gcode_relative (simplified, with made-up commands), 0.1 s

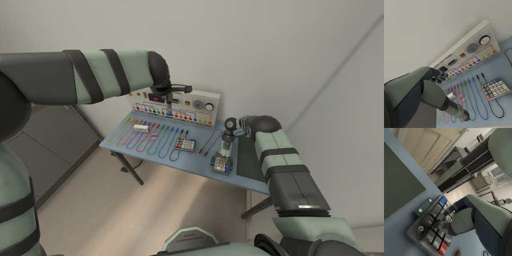R 468 -237 46, 0 1 -100, -91 42 0, 8, tips 13 24 104, 13 52 105, 5 37 58, -8 35 51. L 571 26 360, 0 0 -100, -100 0 0, 81, tips 13 10 103, 18 -89 104, 3 -89 105, -11 -90 102. Base. Camera 135 -11 685, 67 -9 -73, -13 -99 0

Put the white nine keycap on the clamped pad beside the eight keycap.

T1 G91 G1 X0.1 Y0.1 Z0.5 A0.0 B0.0 C0.0 S10.4
T1 M100 (thumb) -0.5 -2.4 0.0
T1 M100 (index) 0.0 1.9 -0.1
